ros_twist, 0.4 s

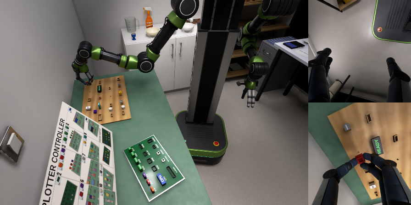R 240 -807 934, -1 3 -100, -8 100 4, 6, tips 0 -12 144, 12 15 147, -12 8 145. L 163 220 791, 37 0 -93, -93 0 -37, 126, tips 0 75 145, 12 -74 147, -12 -74 147. Base. Camera 1067 -228 1594, -71 -13 -69, -14 99 -4

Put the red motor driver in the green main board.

right_twist: {linear: {x: 0.052, y: 0.053, z: 0.048}, angular: {x: 0.01, y: 0.01, z: 0.06}}
right_gripper: {position: 0.000}
right_thumb: {thumb_x: 0.000, thumb_y: 0.040, thumb_z: -0.030}
right_index: {index_x: 0.000, index_y: -0.035, index_z: -0.026}
right_middle: {middle_x: 0.000, middle_y: -0.033, middle_z: -0.018}
left_twist: {linear: {x: 0.000, y: 0.000, z: 0.000}, angular: {x: 0.00, y: 0.00, z: 0.00}}
left_gripper: {position: 0.126}
left_thumb: {thumb_x: 0.000, thumb_y: 0.000, thumb_z: 0.000}
left_index: {index_x: 0.000, index_y: 0.000, index_z: 0.000}
left_middle: {middle_x: 0.000, middle_y: 0.000, middle_z: 0.000}
cmd_vel: {linear: {x: 0.000, y: 0.000}, angular: {z: 0.000}}
